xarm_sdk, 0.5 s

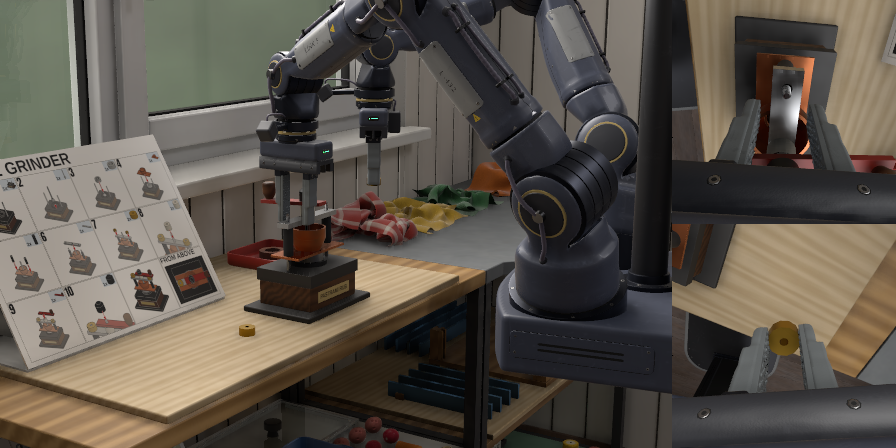R 457 -131 200, 0 0 -100, 34 -94 0, 22. L 507 77 167, 1 1 -100, 98 -18 0, 36. Base. Camera -208 1578 520, 39 -90 -22, -92 -40 0
right.set_servo_cartesian([456.6, -131.1, 199.6, -179.7, 0.0, 19.7])
right.set_gripper_position(172)
left.set_servo_cartesian([507.4, 77.2, 166.8, 179.7, -0.5, 79.9])
left.set_gripper_position(282)
base.move(0.0, 0.0, 0.0)

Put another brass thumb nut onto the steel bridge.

right.set_servo_cartesian([483.6, -38.1, 198.6, -180.1, -0.2, 37.8])
right.set_gripper_position(0)
left.set_servo_cartesian([511.8, 121.4, 203.7, 179.7, -0.5, 90.3])
base.move(0.1, 0.2, 0.0)
